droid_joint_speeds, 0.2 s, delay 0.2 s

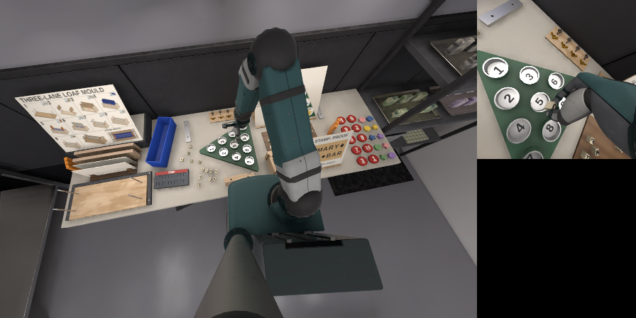R joints -19 44 120 6 14, 440 156 101, -46 0 -89, 88 10 -46, 5, tips 15 34 124, 16 62 125, 7 44 63. Torso joints 827. Base. Head -3 68. Camera -3 170 893, 37 -2 -93, -5 -100 0

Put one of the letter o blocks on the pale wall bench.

[-0.48, 0.18, -0.47, 0.49, 0.56, 1.00, 0.000, 0.000, 0.000, 0.000, 0.000, 0.000, 0.000, 0.000, 0.000, 0.000, 0.000, 0.000, 0.00, 0.00, 0.00]
